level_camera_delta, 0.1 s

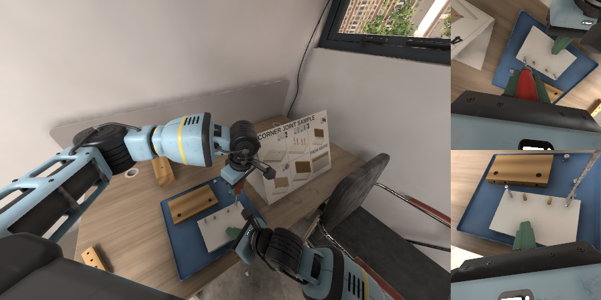R 17 543 204, -57 69 44, 60 -1 80, 0. L 39 426 296, -2 100 2, -70 0 -71, 27. Base. Camera 580, 0 65 76, 100 0 0

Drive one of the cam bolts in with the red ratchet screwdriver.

R501509500498500498500 L500500501501443499473
